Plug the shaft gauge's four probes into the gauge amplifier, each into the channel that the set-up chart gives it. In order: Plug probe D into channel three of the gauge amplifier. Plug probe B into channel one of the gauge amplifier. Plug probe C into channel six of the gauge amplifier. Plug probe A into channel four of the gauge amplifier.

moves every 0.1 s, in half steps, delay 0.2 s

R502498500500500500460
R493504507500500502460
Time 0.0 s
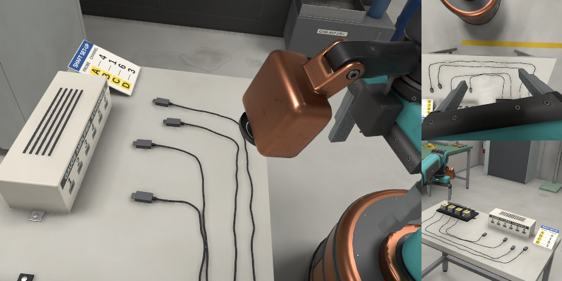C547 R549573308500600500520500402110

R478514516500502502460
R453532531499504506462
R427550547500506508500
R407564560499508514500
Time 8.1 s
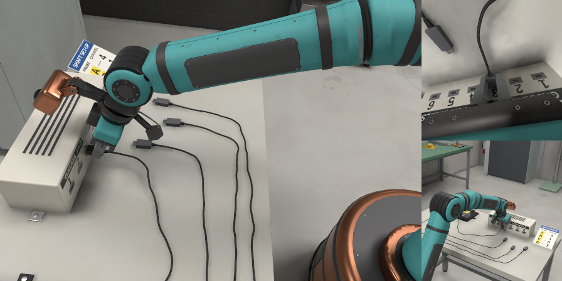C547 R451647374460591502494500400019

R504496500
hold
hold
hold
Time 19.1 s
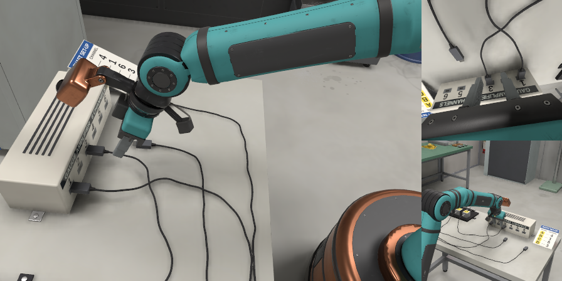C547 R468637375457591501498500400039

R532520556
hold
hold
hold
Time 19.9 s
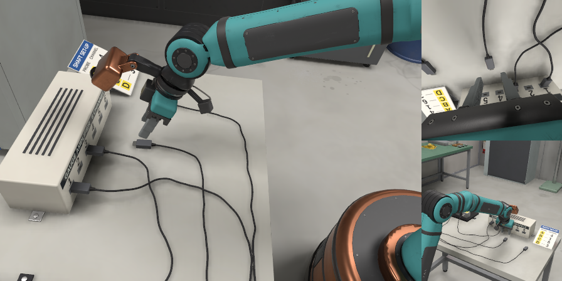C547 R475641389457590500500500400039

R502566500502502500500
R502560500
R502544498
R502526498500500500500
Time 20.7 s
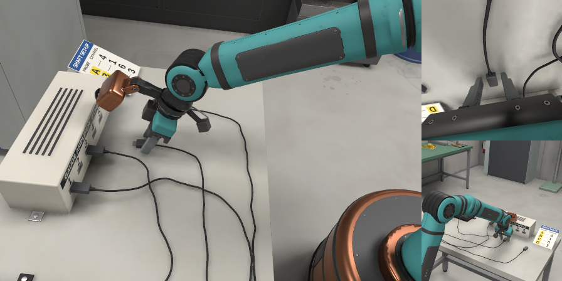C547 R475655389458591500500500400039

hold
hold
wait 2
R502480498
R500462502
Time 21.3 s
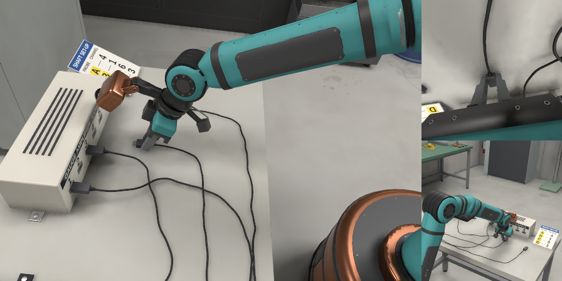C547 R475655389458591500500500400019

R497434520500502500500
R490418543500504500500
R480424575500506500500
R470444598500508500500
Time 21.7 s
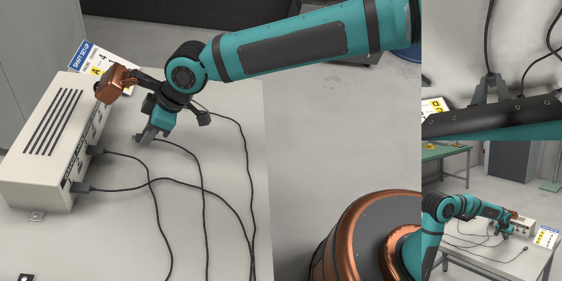C547 R474647391458591500499500400019

R462482603500508500500
R459512590
R464528562502504502500
R472530535
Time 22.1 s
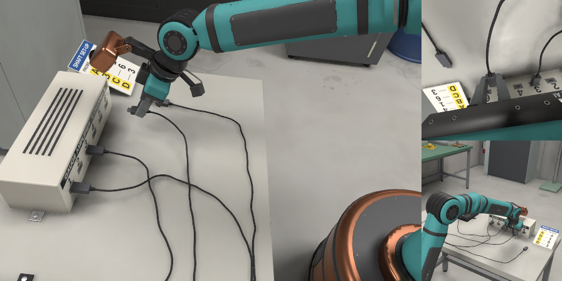C547 R469642407458591502495499400019

R482518516502502502500
hold
hold
hold
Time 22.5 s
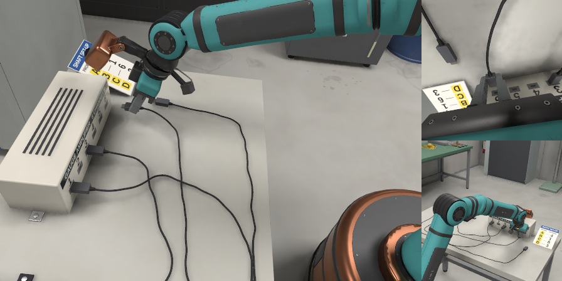C547 R465647411458591503494500400019

hold
R486498498
R472498499
R460498499
R458496501
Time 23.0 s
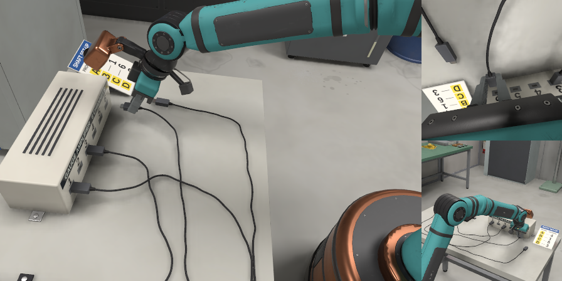C547 R463647411458591503494500400019

R464496500
R472494501
R478496501
R478496501
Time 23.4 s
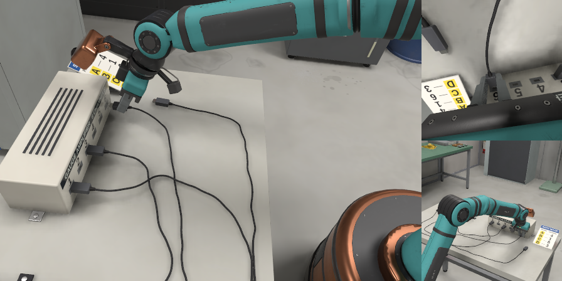C547 R457647412458591503494500400019

R478496501
R476496501
R480496500
hold
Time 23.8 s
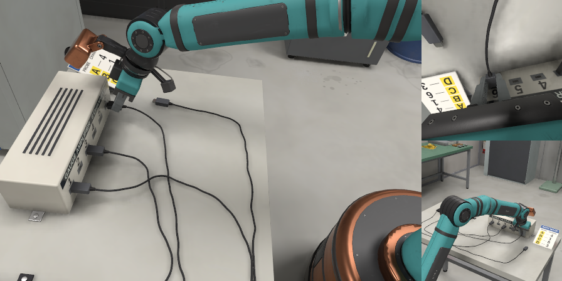C547 R454647412459591503494500400019

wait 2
R494496499
R498496498
R502496500
R504496500
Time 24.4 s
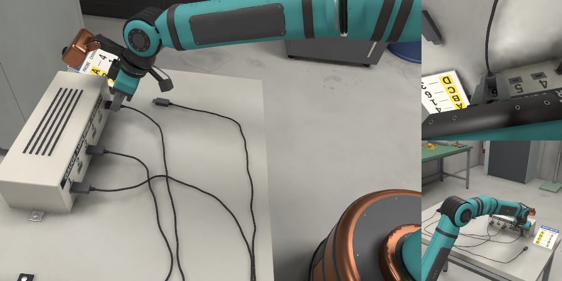C547 R453647412459591503494500400019

hold
R504496498
hold
hold
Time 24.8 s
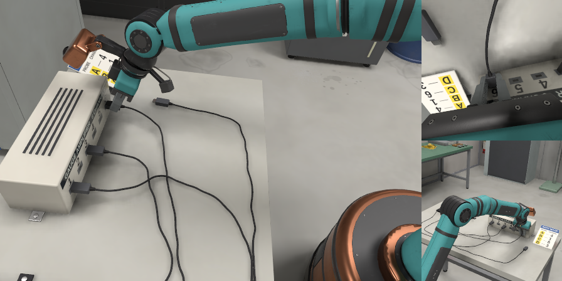C547 R453647412458591503494501400019

R504496498498500500517
hold
hold
hold
R506490499
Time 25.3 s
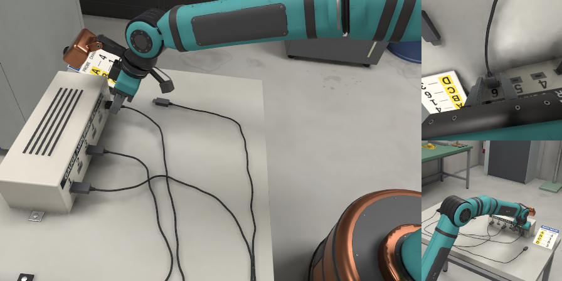C547 R454647412458591503494500400036

R514476498
R531456504
R554436514500502500503
R578436529500506500500
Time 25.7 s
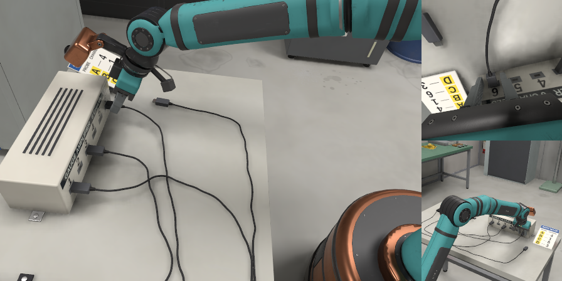C547 R455644412458591502494500400036

R596452547500510500500
R604478559500512500500
R605504568500514500500
R591522560502512500500
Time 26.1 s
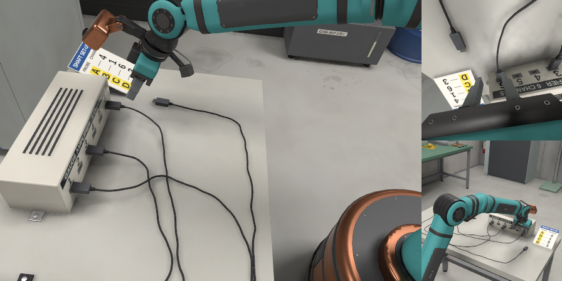C547 R468636418458591504489499401039

R572528548
R547524529
R528514515
hold
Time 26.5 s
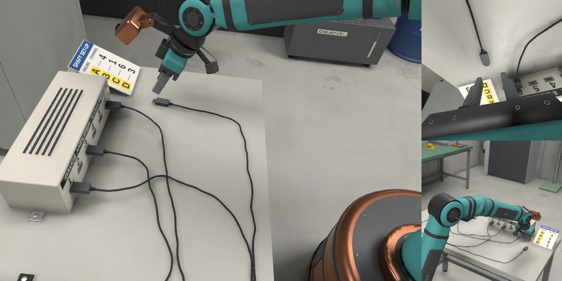C547 R481640427458590507484500401039

R504498501500502500500
R502496500
hold
hold
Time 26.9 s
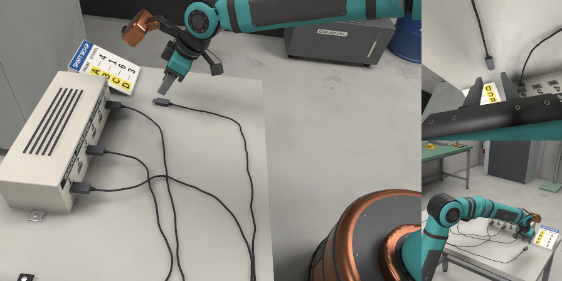C547 R482641427458591507484500401039

R502514498
R504534499
R504556499
R504566499
R502560500
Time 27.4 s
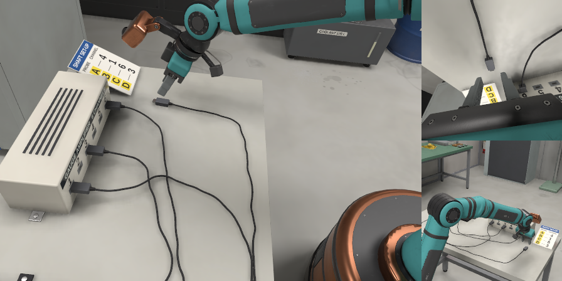C547 R482644427458591507483500401039

R502546498
hold
R502510498
hold
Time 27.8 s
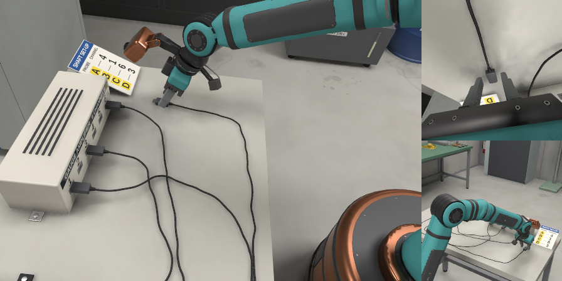C547 R482654427458591507483500401039

R502498500500500500461
hold
hold
hold
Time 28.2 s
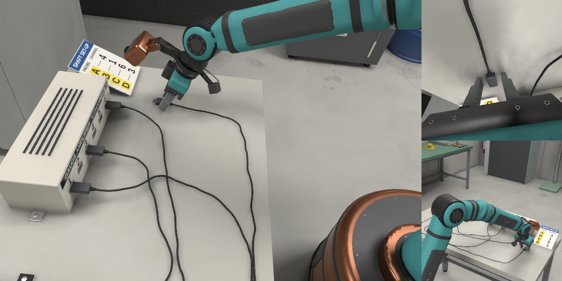C547 R482655427458591507483500401024

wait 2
R502482498
R501466494
R494442475500498500500
R489428451500496500500
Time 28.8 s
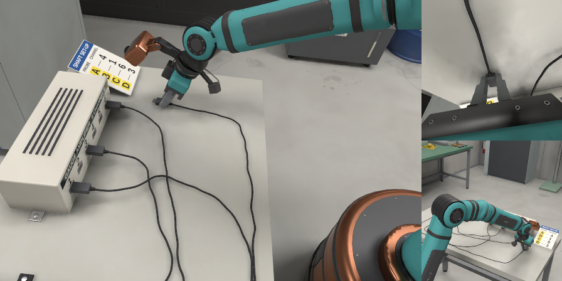C547 R482654427458591507483500401019

R478428421500494500500
R469440396500492500500
R463458383500490500500
R459476374500490500500
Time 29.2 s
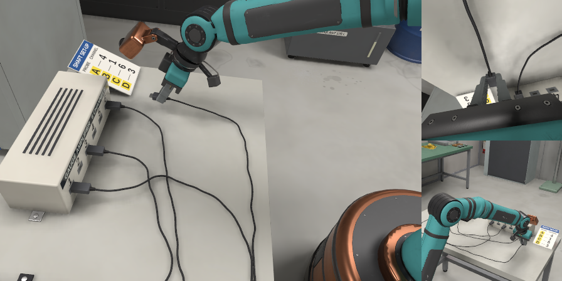C547 R480644419458591506485500401019

R454490372500490500500
R451502376500490500500
R451516394
R454526416498494502500
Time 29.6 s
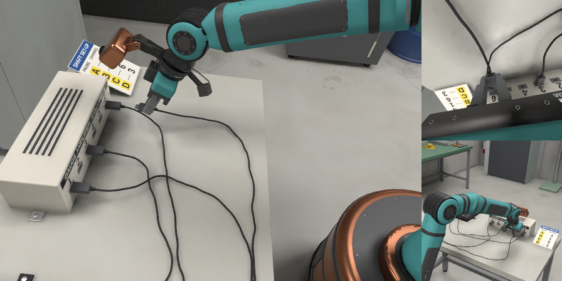C547 R473641400458591504491501400019

R459528445
R466524468
R478514486
R489508493500500500500
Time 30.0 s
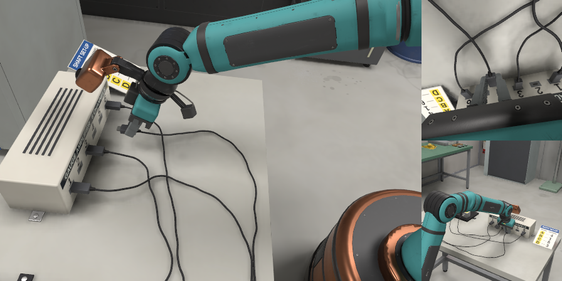C547 R465645387458591503494500400019

hold
R502496498
hold
hold
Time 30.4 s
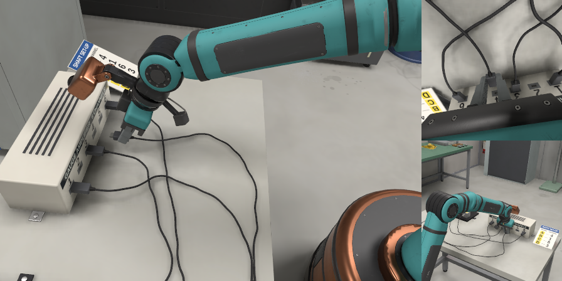C547 R463647386458591503494500400019

R486496500
R470496501
R460498501
R460498501
R466496500
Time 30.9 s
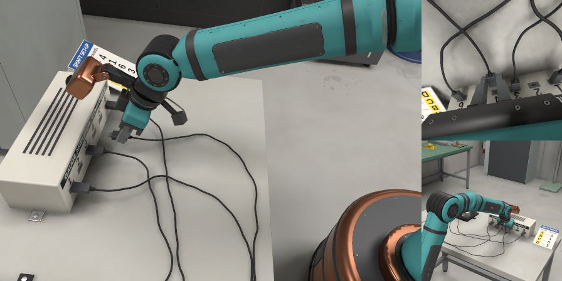C547 R460646386458591503494500400019

R474496501
R476496501
R478498501
R478496501
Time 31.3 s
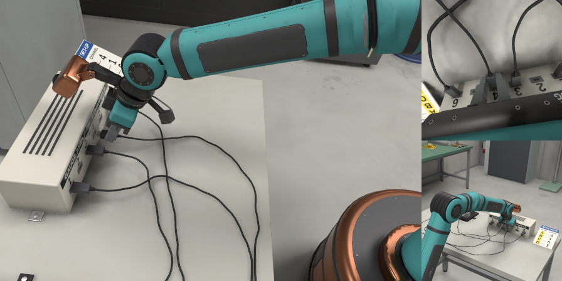C547 R455646387458591503494500400019

R476496501
R480496500
hold
hold
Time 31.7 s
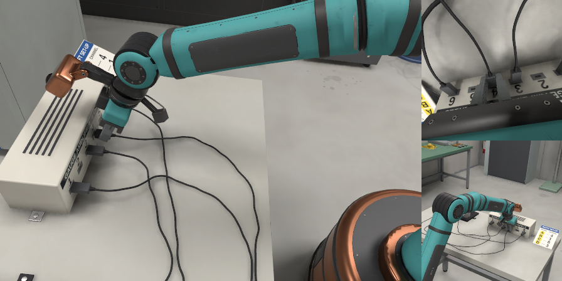C547 R452646387459591502494500400019

hold
R494496499
R500496500
R502496500
R504496500
hold
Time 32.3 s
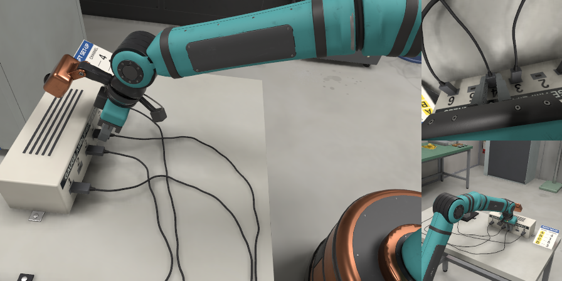C547 R452646387459591503494500400019

R504496498
hold
hold
hold
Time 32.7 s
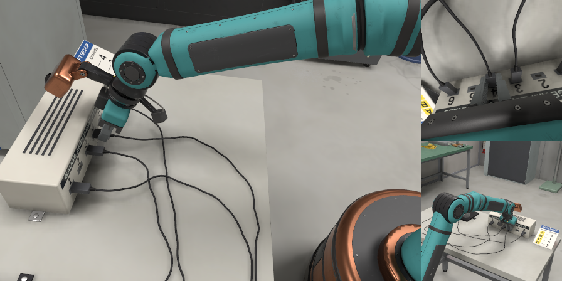C547 R452647387458591503494500400019

R504496500500500500517
hold
hold
hold
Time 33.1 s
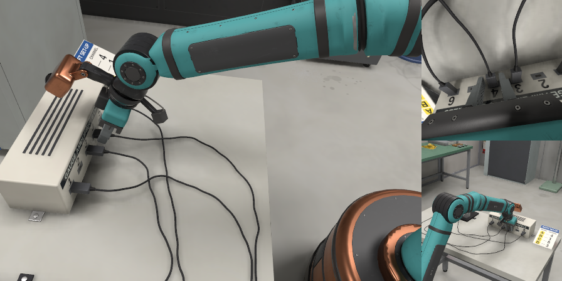C547 R452646387458591503494500400036

R504494498
R510484497
R518468498
R538446498
R560430495
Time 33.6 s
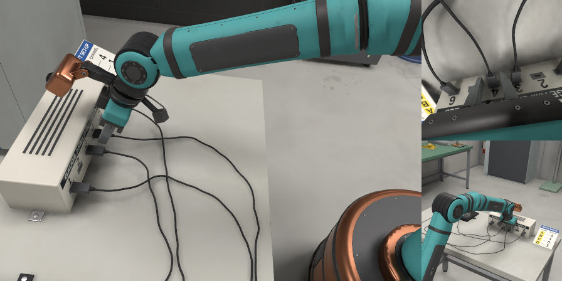C547 R453645387458591503494500400036

R584426494
R602430492
R614442493
R620452492
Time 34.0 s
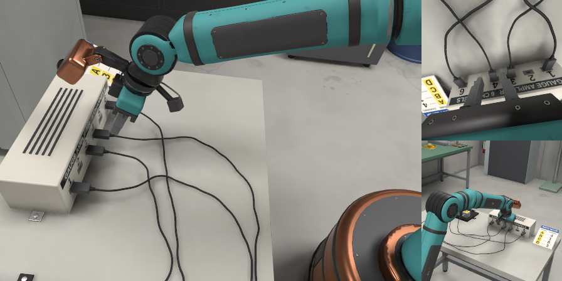C547 R464635386458591503494500400036

R622462492
R618470492
R598478492
R574484493
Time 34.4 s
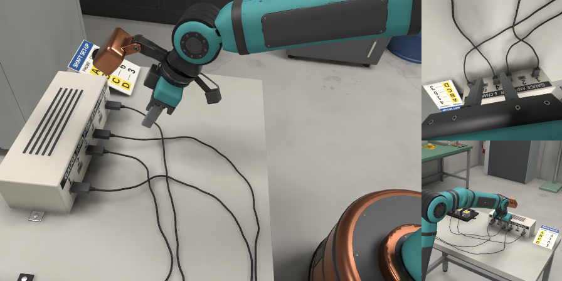C547 R483628385457590503494500400036

R544492497
hold
hold
R504496498
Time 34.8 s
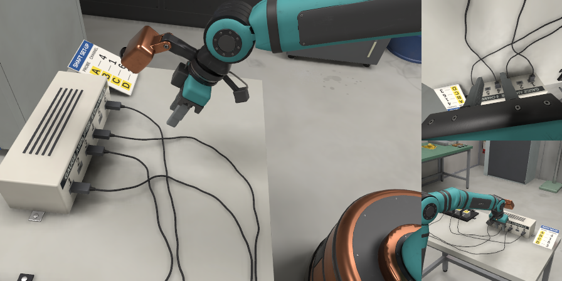C547 R492627384458591503494500400036

hold
hold
hold
hold
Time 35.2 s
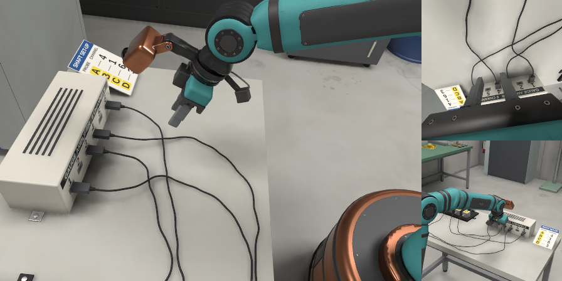C547 R492626384458591503494500400036

hold
hold
hold
hold
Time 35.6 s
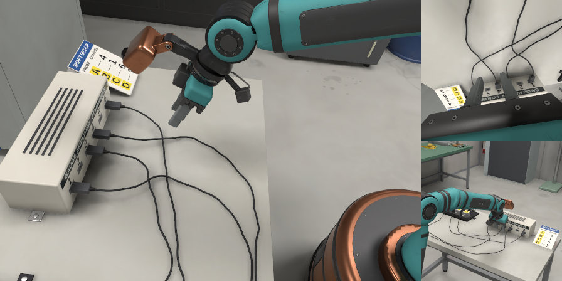C547 R492626384458591503494500400036

done
